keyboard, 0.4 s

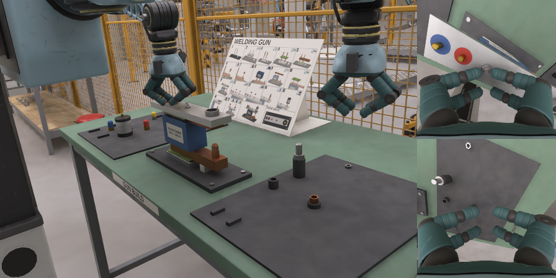R 253 216 663, 0 100 0, 81 0 -59, 18, tips 19 -17 109, 19 17 109, -19 17 109, -19 -17 109. L -114 233 932, 0 100 0, 90 0 -43, 11, tips 19 14 109, 19 -14 109, -19 -13 109, -19 14 109. Base. Camera 381, -3 33 94, 100 9 0

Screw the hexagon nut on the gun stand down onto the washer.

L> d16 w4 q51 x1
